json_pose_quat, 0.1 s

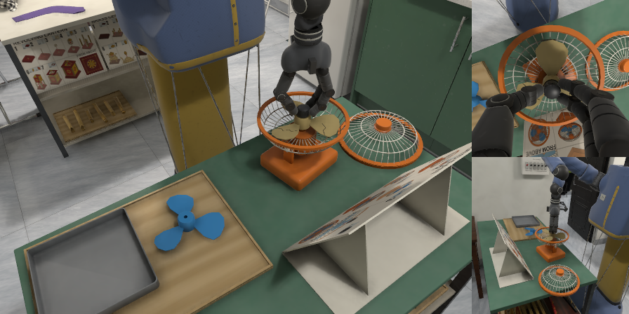R 571 14 203, 0 1 -100, 35 94 1, 24, tips 0 -23 176, 15 23 178, -15 23 178. Camera 1140 -468 755, -64 32 -70, 50 87 -5
{"arm": {"position": [0.571, 0.014, 0.203], "rotation": [0.001, 0.175, 0.984, 0.005], "gripper": 0.024, "thumb": [0.000, -0.023, 0.176], "index": [0.015, 0.023, 0.178], "middle": [-0.015, 0.023, 0.178]}}

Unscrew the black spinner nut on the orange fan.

{"arm": {"position": [0.571, 0.015, 0.203], "rotation": [0.005, -0.033, 0.999, 0.003], "gripper": 0.005, "thumb": [0.000, 0.005, 0.162], "index": [0.015, -0.001, 0.168], "middle": [-0.015, -0.002, 0.168]}}
